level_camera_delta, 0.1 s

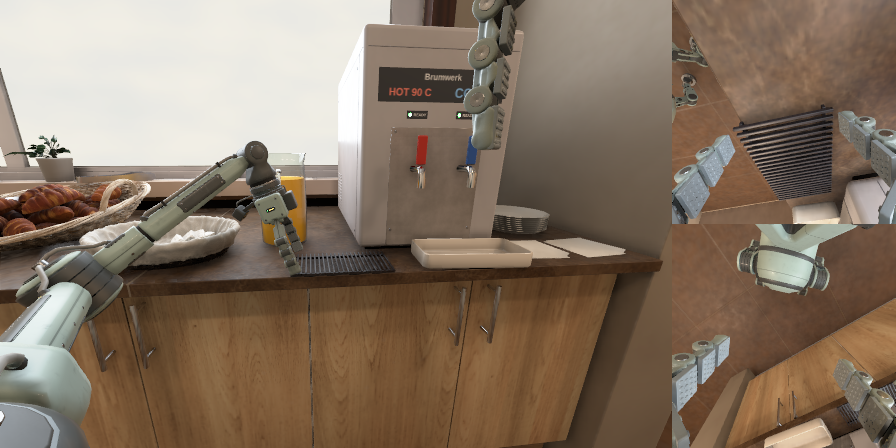R 144 -1 130, 0 100 0, -77 0 63, 116. L -87 237 550, 34 94 3, -9 0 100, 116. Camera 254, 0 26 96, 100 0 0

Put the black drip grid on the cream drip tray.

R500500500 L500507500500500500500
